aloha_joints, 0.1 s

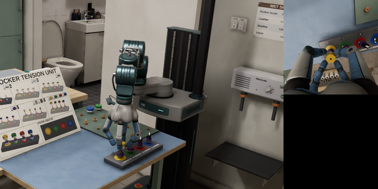R joints 16 -48 55 47 -1 77 -86, 662 233 87, 0 0 -100, -49 87 0, 38, tips 0 -29 158, 28 0 158, 0 28 157, -28 0 157. Torso joints 585. Base. Camera 1753 1059 722, -78 -54 -31, -59 80 9
[0.285, -0.843, 0.966, 0.828, -0.021, 1.348, -1.500, 0.24, 0.000, -0.029, 0.158, 0.028, 0.000, 0.158, 0.000, 0.028, 0.157, -0.028, 0.000, 0.157, 0.585, 0.000, 0.000, 0.000]

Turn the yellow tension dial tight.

[0.315, -0.879, 1.001, 0.770, -0.022, 1.373, -1.972, 0.24, 0.000, -0.029, 0.158, 0.029, 0.000, 0.157, 0.000, 0.028, 0.157, -0.028, 0.000, 0.157, 0.587, 0.000, 0.000, 0.000]
